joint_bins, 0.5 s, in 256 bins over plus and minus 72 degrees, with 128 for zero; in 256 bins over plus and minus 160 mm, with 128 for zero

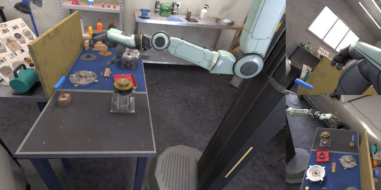R joints -3 -14 116 10 -24 -10, 602 61 294, 67 8 -74, 74 8 67, 80, tips 19 6 149, 31 105 150, 8 106 150, -13 48 79. Torso joints 836. Base. Camera 291 645 582, 14 -78 -61, -96 -25 9

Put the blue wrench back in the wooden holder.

done
